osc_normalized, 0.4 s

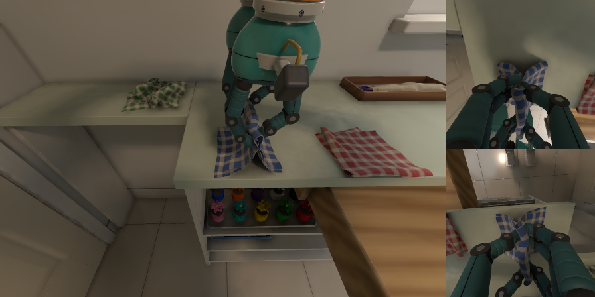R 394 -50 880, 6 4 -100, 0 100 4, 0, tips 0 -6 142, 12 9 145, -12 10 145. L 487 -45 879, -6 5 -100, 1 -100 -5, 0, tips 0 4 142, 12 -7 145, -12 -8 145. Base. Head 0 44. Camera 190 0 1044, 72 0 -69, 0 -100 0

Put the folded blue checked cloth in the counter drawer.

[0.000, -0.010, 0.153, -0.041, -0.005, 0.051, 1.00, 0.000, 0.000, 0.000, 0.000, 0.000, 0.000, 0.000, 0.000, 0.000, -0.002, 0.009, 0.153, -0.033, -0.009, 0.049, 1.00, 0.000, 0.000, 0.000, 0.000, 0.000, 0.000, 0.000, 0.000, 0.000, 0.000, 0.000, 0.000, 0.000, 0.000]
